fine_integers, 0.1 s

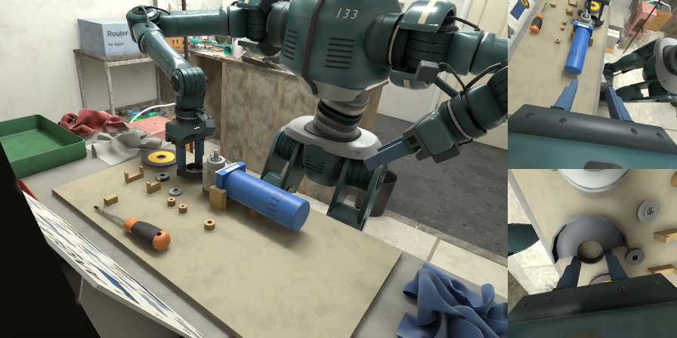R 361 -173 29, 0 0 -100, 100 1 0, 44. L 324 259 197, 0 -71 -71, -100 -1 0, 52. Base. Camera 875 406 438, -71 -52 -47, -62 78 7
36055,-17270,2941,22133,22279,-88,4419,32368,25913,19748,17639,-17543,7314,5180,0,0,0

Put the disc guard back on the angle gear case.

36055,-17270,4041,22131,22278,-87,3481,32369,25911,19748,17639,-17544,7314,5180,0,25,1
